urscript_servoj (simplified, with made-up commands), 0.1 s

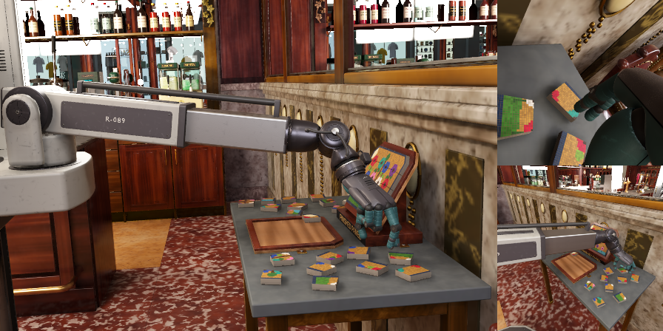R joints 17 82 202 -30 -59 57, 758 -291 69, 1 2 -100, 43 -90 -1, 65, tips 15 7 122, 24 88 123, 6 87 123, -8 31 78, -18 32 70. Torso joints 597. Base. Camera 319 -1303 410, 16 97 -16, 98 -17 -4
servoj([0.3018, 1.4372, 0.202, -0.5199, -1.0296, 1.0032])
rq_move(76)
set_thumb([0.015, 0.007, 0.122])
set_index([0.024, 0.088, 0.123])
set_middle([0.006, 0.087, 0.123])
set_ring([-0.008, 0.031, 0.078])
set_little([-0.018, 0.032, 0.070])
set_torso([0.597])
set_base([0.000, 0.000, 0.0000])

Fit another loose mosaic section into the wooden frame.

servoj([0.3336, 1.4414, 0.241, -0.5592, -1.0723, 1.0783])
rq_move(75)
set_index([0.024, 0.087, 0.123])
set_ring([-0.008, 0.031, 0.077])
set_little([-0.018, 0.032, 0.071])
set_base([0.000, 0.000, 0.0001])
